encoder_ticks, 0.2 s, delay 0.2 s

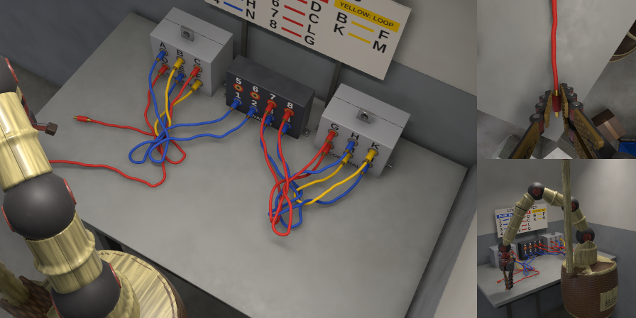R joints -59 25 29 98 2 28 -63, 305 469 52, -1 1 -100, -87 -50 0, 15. Torso joints 261. Base. Camera -112 -385 1450, 44 23 -87, 50 -86 2
1376,2330,2373,3161,2070,2367,1335,15,261,0,0,2048

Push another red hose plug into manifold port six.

1472,2173,2383,3292,2192,2336,1390,0,261,0,0,2048
